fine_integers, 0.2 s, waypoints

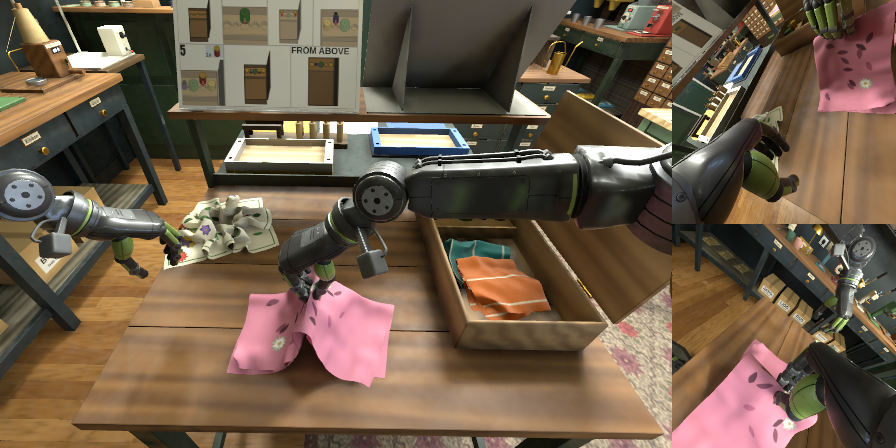R 421 57 123, 1 0 -100, 1 100 0, 0, tips 13 33 123, 21 47 125, 2 47 125, -13 47 122, -28 49 109. L 496 338 109, 1 0 -100, -66 75 0, 36, tips 15 -21 124, 21 -72 125, 4 -72 125, -13 -73 122, -28 -74 109. Base. Head 0 40. Camera 108 15 538, 76 -1 -65, 0 -100 1
42124,5730,12277,176,31363,-68,0,1333,3303,12309,2124,4733,12464,226,4696,12527,-1282,4655,12180,-2789,4924,10936,49582,33829,10922,-10989,29304,-3,3631,1515,-2088,12429,2106,-7198,12492,403,-7239,12517,-1254,-7284,12175,-2779,-7448,10897,0,0,0,-7,6995

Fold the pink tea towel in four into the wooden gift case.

42120,5765,13139,175,31383,-72,0,1832,6037,11195,1897,3164,11693,488,3980,12122,-1281,4646,12178,-2781,4920,10937,49580,33831,10897,-10988,29304,-1,3617,1494,-2056,12398,2140,-7239,12473,407,-7222,12512,-1323,-7283,12152,-2772,-7454,10894,-7,-3,1,-7,7001
